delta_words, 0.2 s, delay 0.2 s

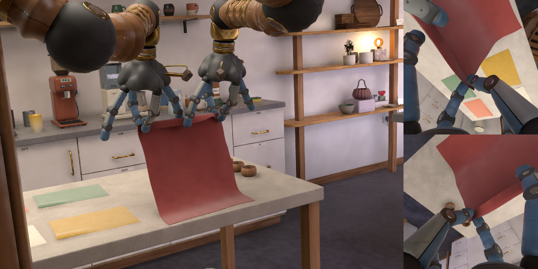R 38 200 1304, -11 98 17, -63 -20 75, 0, tips 0 -6 179, 116 0 177, 3 14 181, -128 0 172. L -163 201 1198, -10 98 17, 63 20 -75, 0, tips 0 3 178, 116 0 177, 1 -16 178, -116 0 177. Camera 1320, -1 19 98, 100 6 0

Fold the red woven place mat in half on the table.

R left 22 down 54 away 41 tipaway 6 tipleft 2t500508495i501500500m498483491r499500499 L left 22 down 54 away 40 tipaway 6 tipleft 3t500493496i500500500m499511494r500500500
